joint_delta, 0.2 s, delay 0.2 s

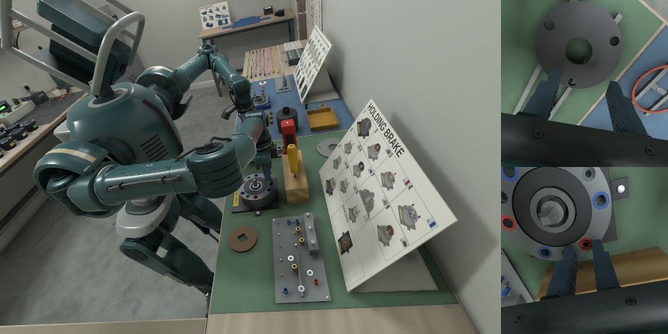R joints 95 1 -106 93 -86 74 -96, 381 72 72, 1 0 -100, -12 99 0, 19. L joints 101 80 -113 138 -98 81 -95, 296 290 88, 0 0 -100, -44 90 0, 53. Torso joints 419. Base. Camera 526 -527 637, -24 73 -64, 97 14 -20

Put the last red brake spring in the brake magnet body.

R530637482592502491450500 L502501502501503502499500 T498
